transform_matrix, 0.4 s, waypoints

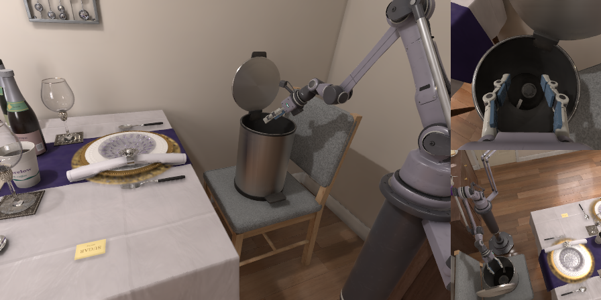R 455 -384 102, 64 -24 -73, -36 -93 0, 61. Camera 271 641 504, 31 -81 -49, -92 -38 6
matrix: 0.678 -0.360 0.640 0.455 -0.264 -0.933 -0.245 -0.384 0.686 -0.003 -0.728 0.102; gripper: 0.061

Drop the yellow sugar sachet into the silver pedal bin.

matrix: 0.728 -0.130 0.673 0.495 -0.092 -0.992 -0.092 -0.240 0.680 0.005 -0.734 0.142
